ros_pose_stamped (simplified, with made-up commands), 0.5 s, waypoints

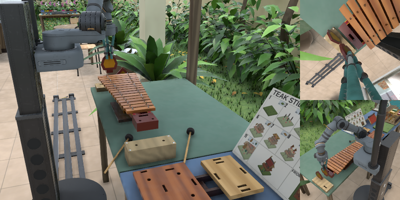R 340 373 226, 1 1 -100, 1 -100 -1, 16. Base. Camera 84 -1299 614, 28 88 -38, 95 -30 0
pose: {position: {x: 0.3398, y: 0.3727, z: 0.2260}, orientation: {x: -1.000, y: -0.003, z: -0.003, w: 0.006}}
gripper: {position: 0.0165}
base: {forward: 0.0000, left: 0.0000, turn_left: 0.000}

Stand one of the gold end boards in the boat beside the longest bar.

pose: {position: {x: 0.3714, y: 0.3212, z: 0.2299}, orientation: {x: -1.000, y: -0.003, z: -0.002, w: 0.002}}
gripper: {position: 0.0077}
base: {forward: 0.0000, left: 0.0002, turn_left: 0.000}
